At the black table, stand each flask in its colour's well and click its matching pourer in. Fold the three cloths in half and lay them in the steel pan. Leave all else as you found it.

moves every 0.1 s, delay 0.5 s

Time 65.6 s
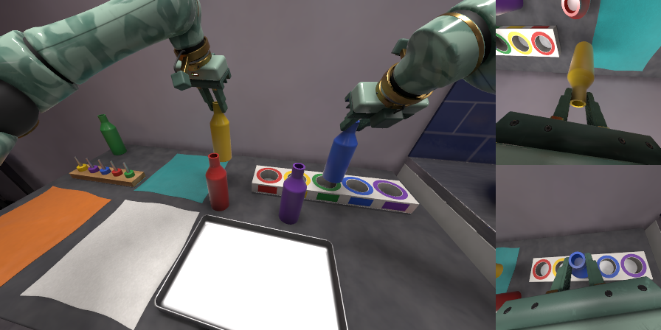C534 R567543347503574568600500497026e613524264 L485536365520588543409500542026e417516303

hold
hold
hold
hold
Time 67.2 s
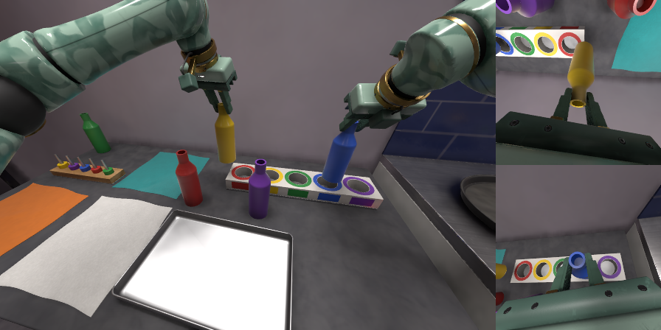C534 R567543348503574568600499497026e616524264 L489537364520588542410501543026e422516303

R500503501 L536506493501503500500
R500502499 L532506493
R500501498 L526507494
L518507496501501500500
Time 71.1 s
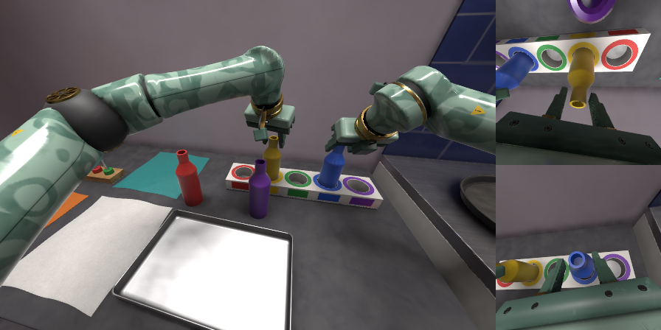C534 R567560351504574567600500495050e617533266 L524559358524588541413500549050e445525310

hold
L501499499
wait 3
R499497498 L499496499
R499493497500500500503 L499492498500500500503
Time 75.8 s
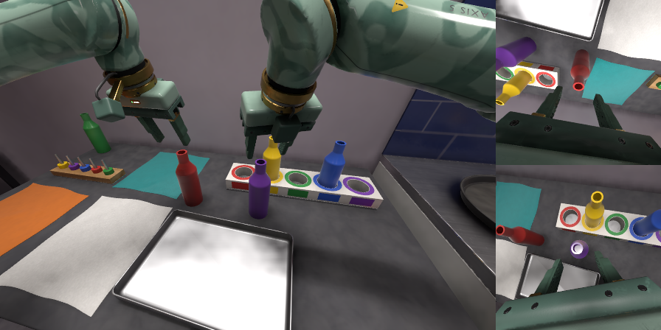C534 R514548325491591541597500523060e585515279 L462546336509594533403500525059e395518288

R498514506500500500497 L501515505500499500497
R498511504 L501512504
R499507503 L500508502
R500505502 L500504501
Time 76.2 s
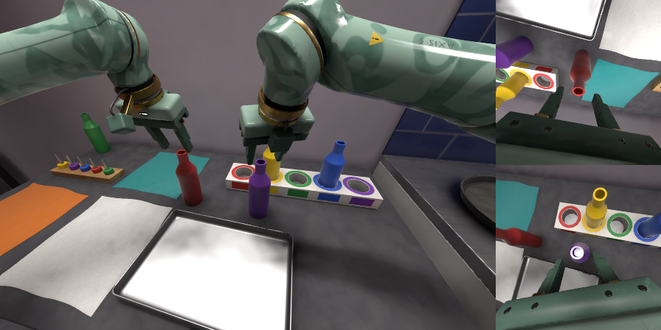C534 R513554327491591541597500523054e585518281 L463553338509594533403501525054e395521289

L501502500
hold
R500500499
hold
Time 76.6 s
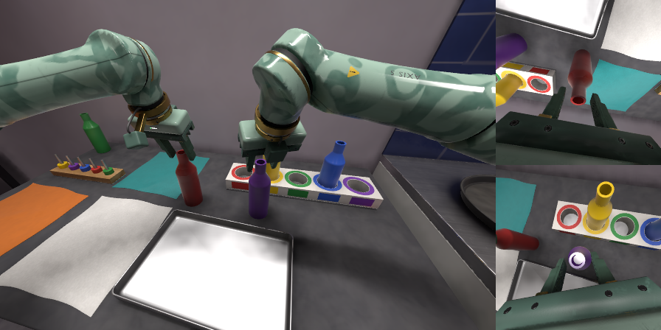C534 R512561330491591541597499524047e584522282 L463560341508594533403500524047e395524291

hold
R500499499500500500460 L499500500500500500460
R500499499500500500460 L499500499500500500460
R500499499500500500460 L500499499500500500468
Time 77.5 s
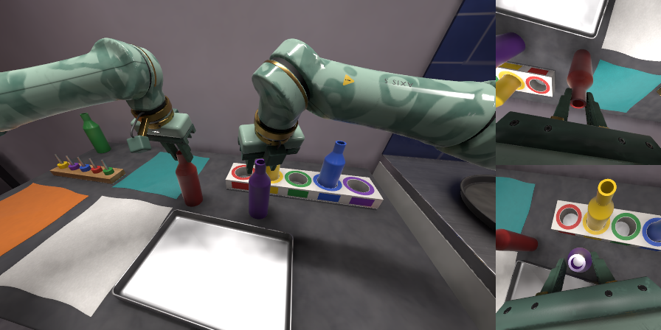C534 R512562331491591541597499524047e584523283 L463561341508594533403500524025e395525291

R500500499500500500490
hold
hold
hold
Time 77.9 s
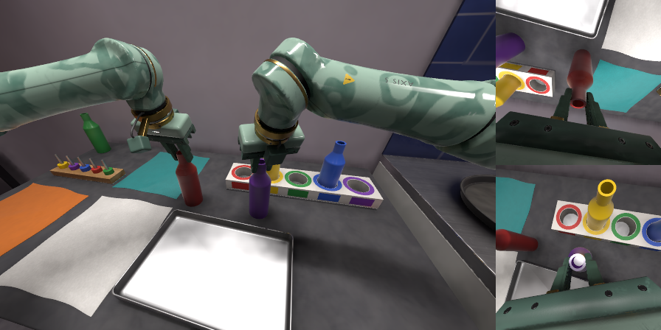C534 R512562331491591541597499524025e584523283 L463561341508594533403500524025e395525291

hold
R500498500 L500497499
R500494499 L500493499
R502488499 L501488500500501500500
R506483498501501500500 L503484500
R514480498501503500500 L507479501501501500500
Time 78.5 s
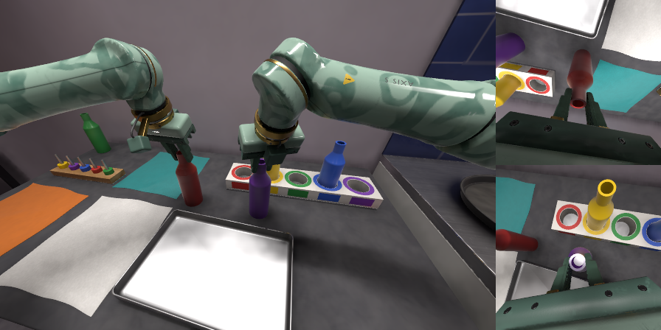C534 R512562331491591541597499524025e584523283 L463561341508594533403500524025e395525291

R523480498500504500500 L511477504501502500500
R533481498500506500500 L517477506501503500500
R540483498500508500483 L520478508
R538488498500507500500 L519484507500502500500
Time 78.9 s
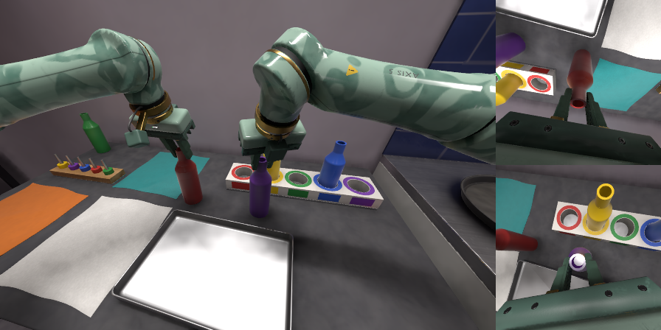C534 R513559331491591541597499523026e584522282 L463558341508594533403500525025e396524291

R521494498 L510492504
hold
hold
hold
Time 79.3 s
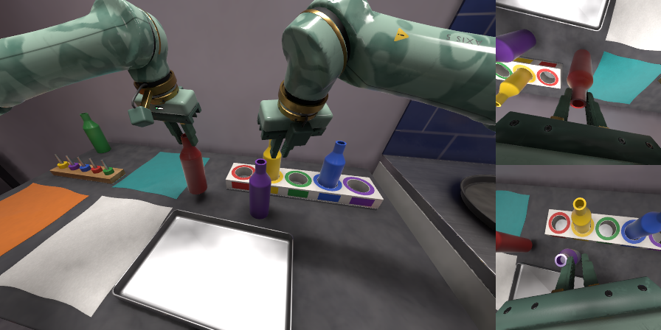C534 R524551330494590542599499516014e590517278 L469549344509594533404500528025e401519293

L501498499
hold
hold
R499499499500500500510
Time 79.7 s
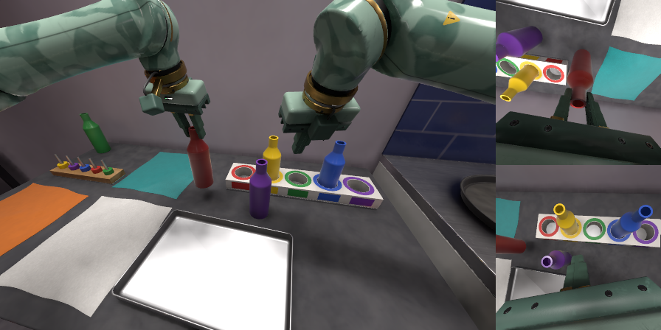C534 R532549330495590542599500512000e596516275 L473547345510594533404500529025e406516295

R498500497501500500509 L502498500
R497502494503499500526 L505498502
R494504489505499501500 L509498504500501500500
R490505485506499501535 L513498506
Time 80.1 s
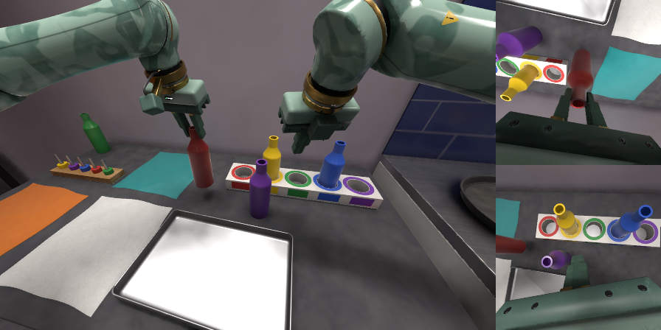C534 R532549330496591542599499512000e596516275 L473547345510594533404500529025e406516295

R486508481508498501500 L517498509500501500500
R484510479509497501522 L519497511501502500500
R484512482510498502500 L521497511501502500500
R484513486510498502507 L522497512
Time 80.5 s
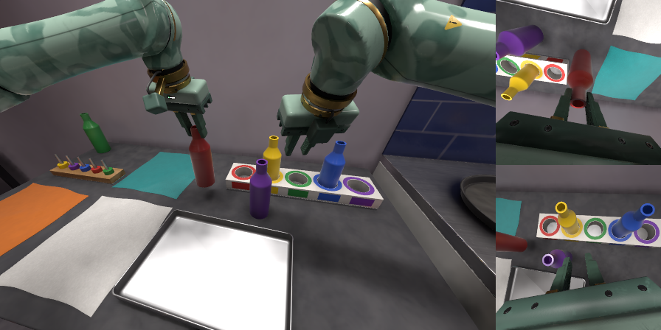C534 R531550328495589545599499512029e597516275 L474547346510594533404500529025e407516296

R484516492509498501500 L523497512500502500500
R485517497509497501500 L523497512
R487516500508497502500 L522497512501502499500
R489513502506498502500 L522497512501502499500
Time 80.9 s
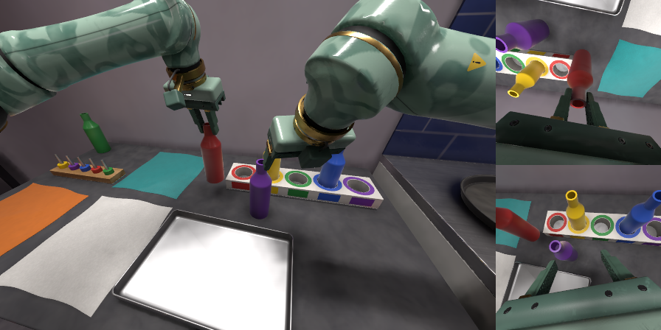C534 R525553322493584553599499515082e598518275 L480546350510594532405500531025e414515299

R492509502504499501500 L520497511
R496506501503500500500 L518498510501501500500
R498502500 L515500508501501500500
L511502505
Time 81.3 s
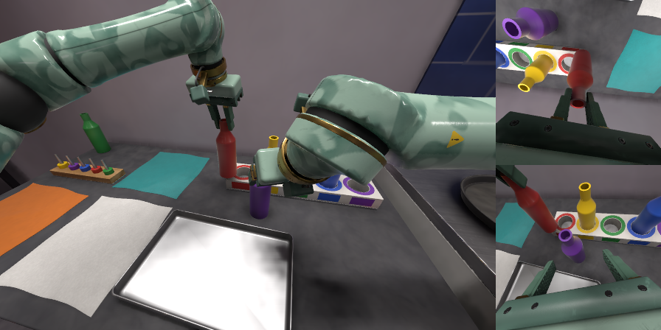C534 R518561318488575566598499518089e596522277 L491546356511594532406500533025e424515303

L506503503500501500500
L502502501
L500501499
L500500499
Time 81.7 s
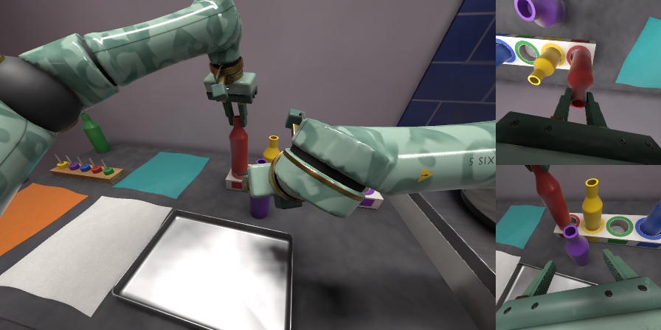C534 R515564319487571570598499520089e594525279 L500545361512594532407500536025e434515305

L500500499
hold
hold
hold
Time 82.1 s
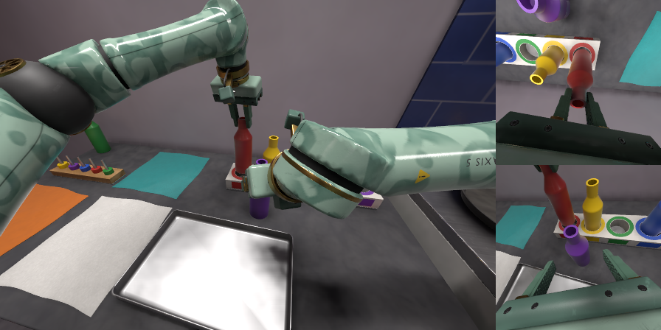C534 R515564319487571570598499520089e594525279 L502547363513594532407500537025e438516306

R500501500
R500503503500500500497 L500500499
R499506506 L500501498
R498509508 L500503498
R497511510500499500500 L500505498
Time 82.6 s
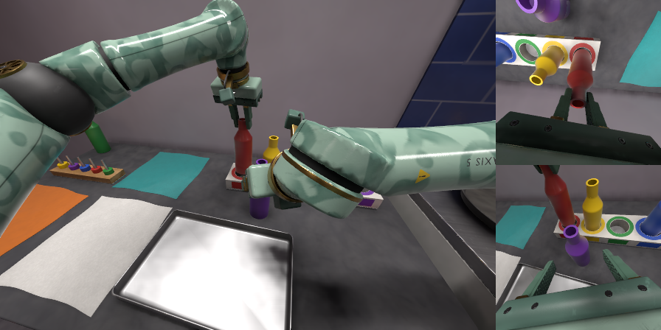C534 R515564319487571570598499520089e594525279 L502548363513594532407500537025e437517307

R497513512 L501507499
R497514513500500500495 L501509499
R497513513500500500491 L500511498
R497511511e498505502 L500511498
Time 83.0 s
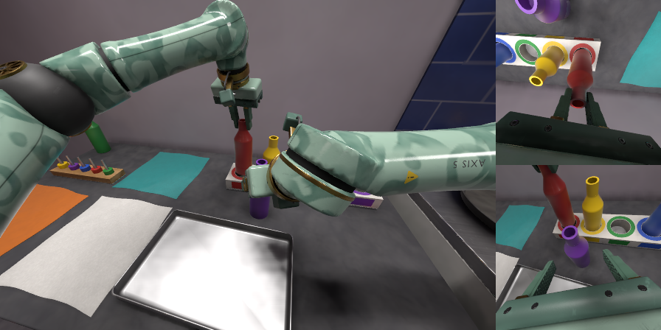C534 R515567321487571569598499519089e594526280 L502548363513594532407500537025e437517307

R498510509500500500497e498499501 L500511499
R498507507e498499501 L500510499
R499506506e499502501 L499509499
R499503504 L499506499
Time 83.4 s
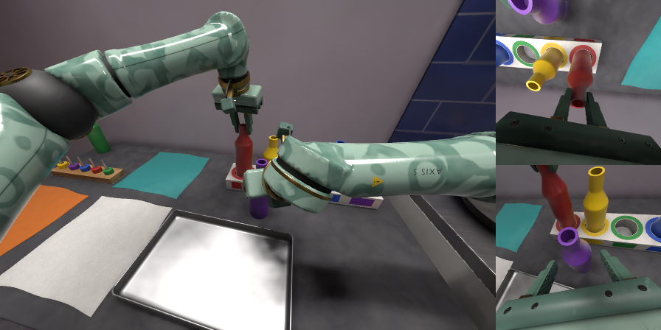C534 R513572326486571569598499520076e593530281 L502552362513594532407500537025e436519307

R500502501 L500504498
R500501500 L500502499
hold
L500500499
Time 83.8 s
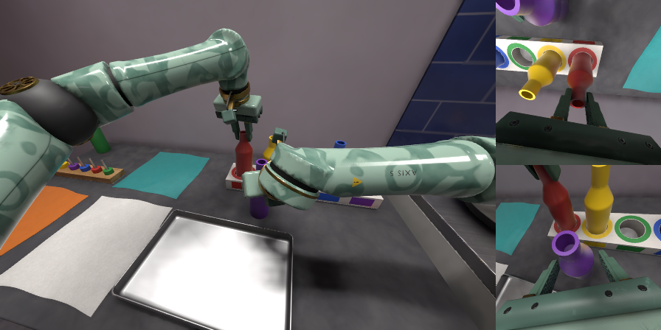C534 R513576330486571569598499520074e591531282 L503557362513594532407500537025e435522308

hold
hold
R500499499500500500460 L500501499500500500524
R500499499500500500460
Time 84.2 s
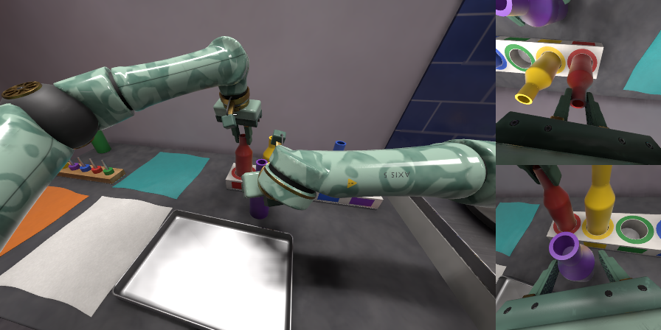C534 R512578332486571569598499520074e591532283 L502560363513594532407500537025e434523308

R500499500501500500460
R500499500501500500490 L500499500
R500499500500500500490
R500499500500500500490
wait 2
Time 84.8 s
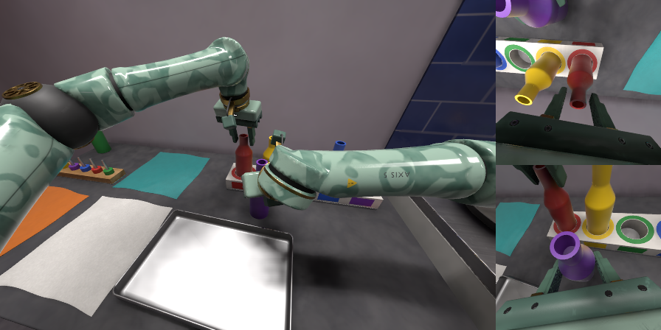C534 R512578332486571569598499520057e591532283 L502560362513594532407500537043e434523309

hold
hold
L500496499
L500492498500500500503
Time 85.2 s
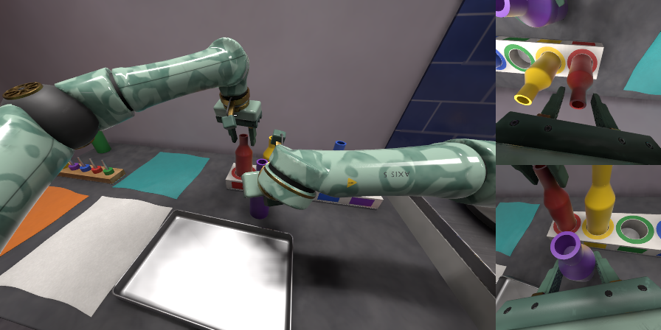C534 R512578332486571569598499520055e591532283 L502560363513594532407500537049e434523308

L499485497
L499481498
L498478502502500499500
R500498499 L498479508505500498505
R500497499 L497483516508500497500
R500495499 L498487523510500497500
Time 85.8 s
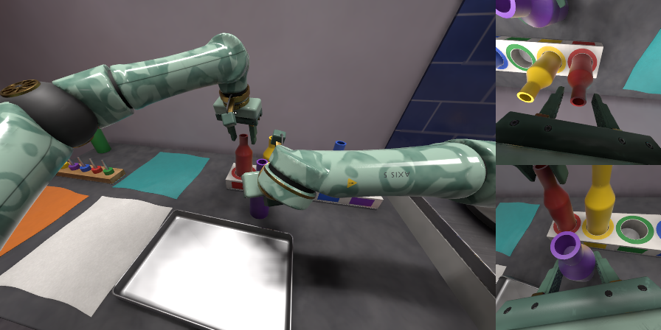C534 R512578332486571569598499520055e591532283 L502558362513594532407500537052e435522308

R500494499 L498493529512500496500
R500493499 L498497532514500495503
R500492500 L497498530513500495500
R500491499 L498498524511500496500
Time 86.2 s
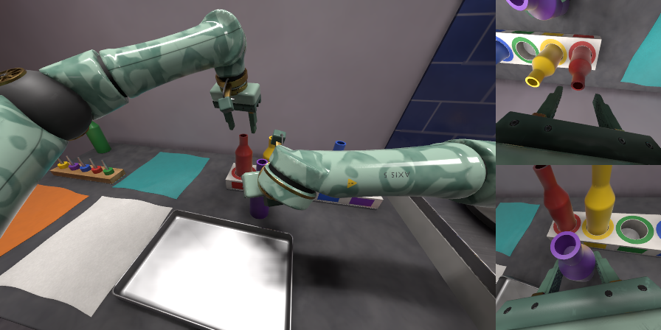C534 R512578332486571569598499520055e591532283 L502549365515592536407500537057e435519307

R500492499 L499498517508500497500
R500494499 L499499510505500498500
R499496499 L499499505
R499497499
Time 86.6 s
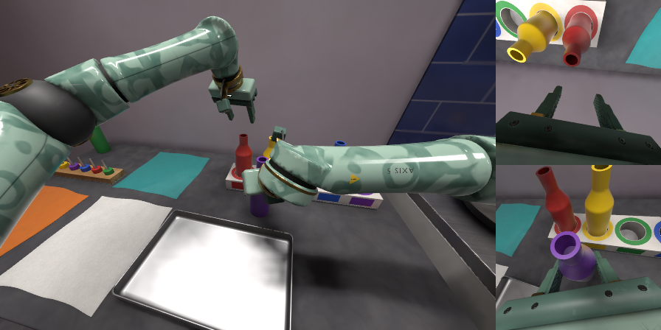C534 R512576332486571569598499520055e591531282 L501547377520583551407500537060e434522308

hold
R500498499
hold
hold
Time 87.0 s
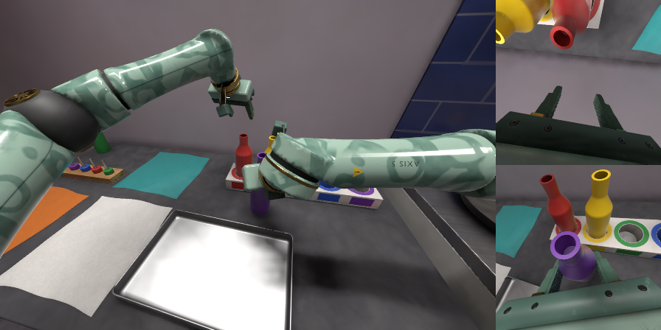C534 R513573332486571569598499520055e591530282 L500546384523577559407500537060e433525309

R503497499
R507495499
R513493498500502500500
R518491498500503500500
R524488498500504500500
R530487498500504500500
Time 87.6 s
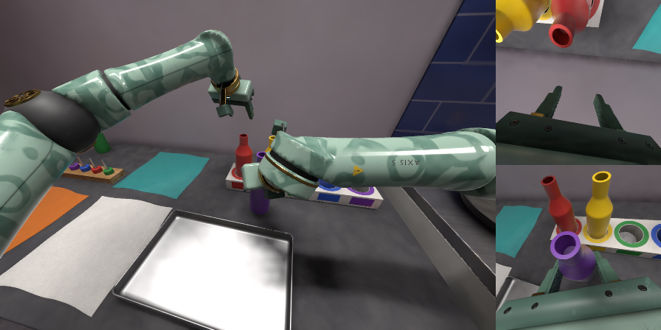C534 R512573332486571569598499520055e591530282 L500546384523577559407500537060e433525309

R535487497501505500500
R538490495501505500500
R541492494500506500500
R543494494500506500500
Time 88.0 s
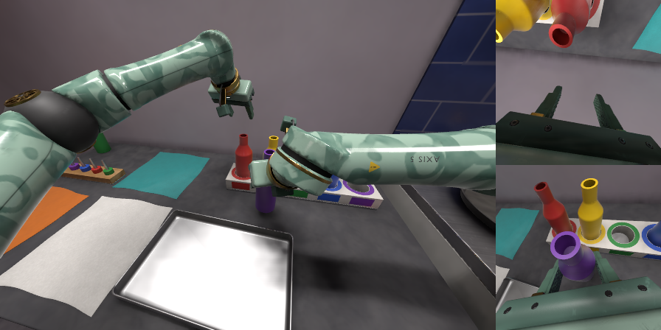C534 R518570332488571569598499518055e595528280 L500546384523577559407500537060e433525309

R544495493500506500500
R545495493500506500500
R545495493500507500500
R545496492500506499500e524500470
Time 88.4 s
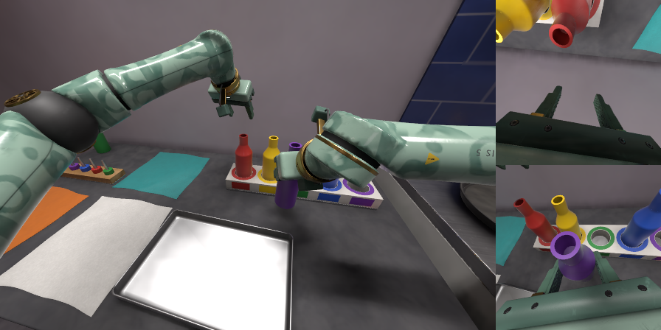C534 R532566331492571570599500511055e606527273 L500546384523577559407500537060e433525309

R545496492500506499500
R544495493500506500500
R541495497500506500500
R537496502500505500500
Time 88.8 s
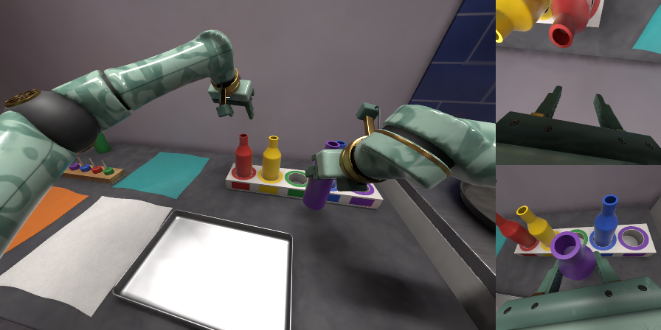C534 R551564328498571571600500503055e619528263 L500546384523577559407500537060e433525309

R530497508500504500500
R523497514500503500500
R516497521
R511498526501501500500
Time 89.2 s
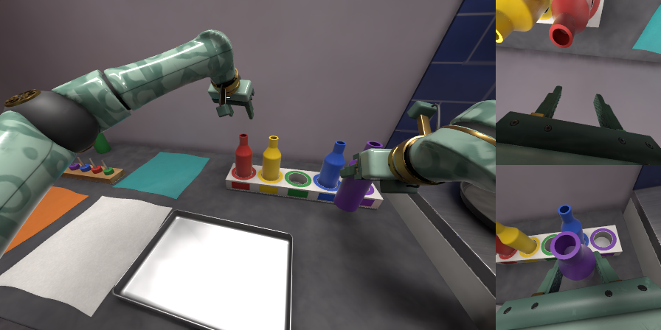C534 R570563325505571570600500494055e629529249 L500546384523577559407500537060e433525309

R509499527501501500500
R508499527
R506499524500501500500
R505501520
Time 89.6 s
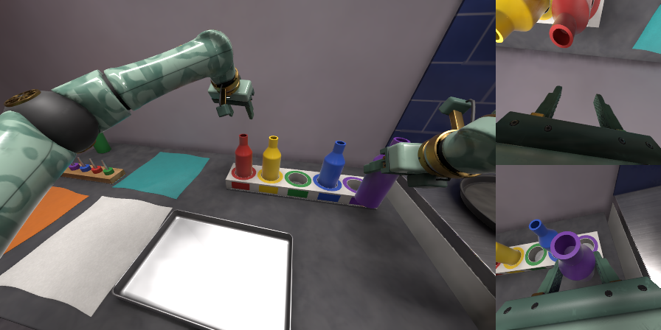C534 R583562329509571570599500488055e632532244 L500546384523577559407500537060e433525309

R503502514
R502502509e497500505
R501502503e499498501
R499501500
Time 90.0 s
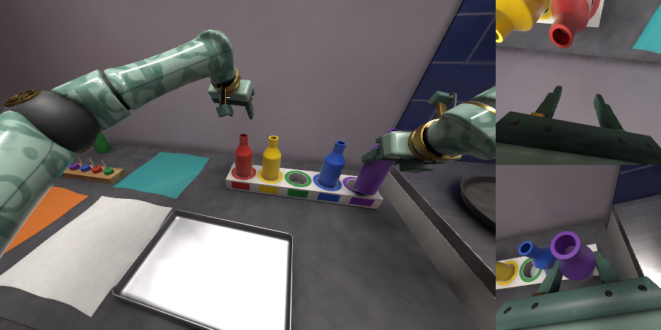C534 R588562340510571570599500487055e630533249 L500546384523577559407500536060e433525309

hold
hold
hold
hold
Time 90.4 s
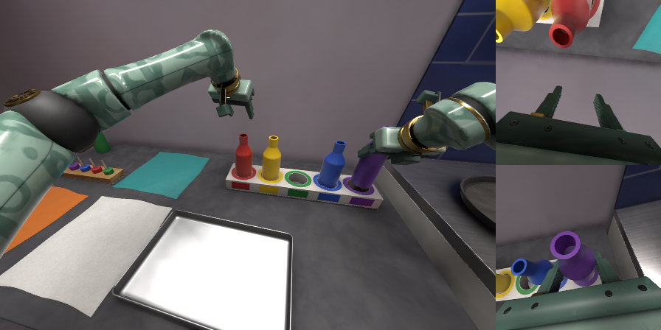C534 R590563347510571569599500486055e628533252 L500546384523577559407500536060e433525309

hold
R499498499
hold
R499498499
hold
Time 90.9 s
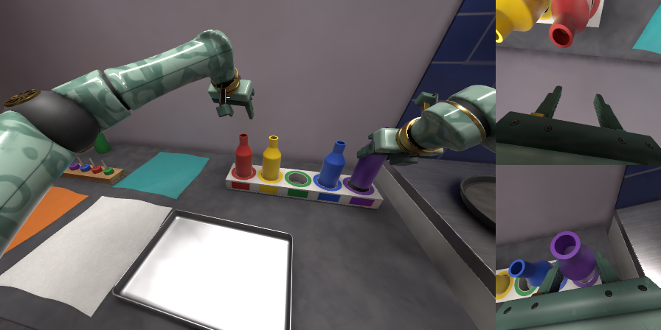C534 R590564348510571570599500486055e628533252 L500546384523577559407500537060e433525309

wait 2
R499500499
R499502499
R499503499
R499505499
R499507499
R500510500500501499500
R500511500
R499511499
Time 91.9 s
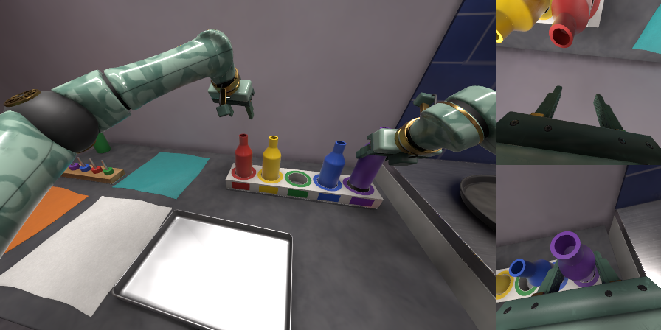C534 R589564348510571570599500486055e628533253 L500546384523577559407500537060e433525309

R499511498
R500510499
R500508499
R500506499
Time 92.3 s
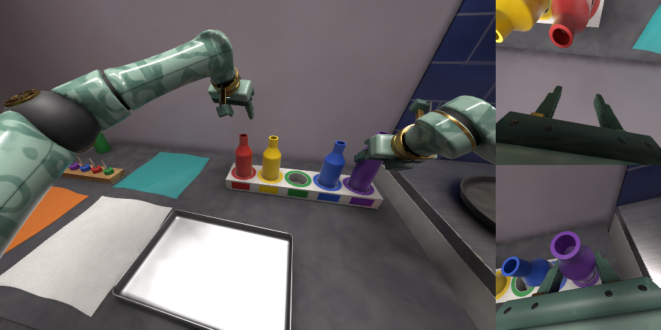C534 R589568348511571569599499485055e628535253 L500546384523577559407500537060e433525309

R500504499
R500502499
hold
hold
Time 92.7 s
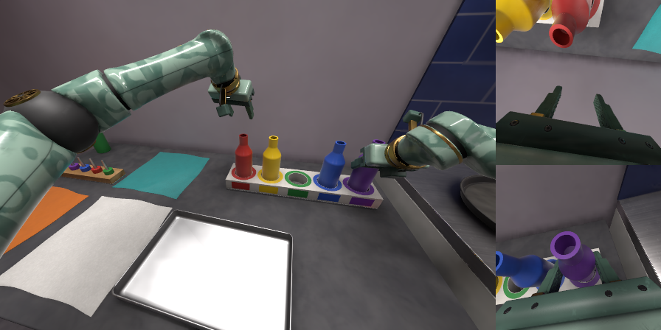C534 R589573348511571569599499485055e628537253 L500546384523577559407500537060e433525309

R500500499500500500518
hold
hold
hold
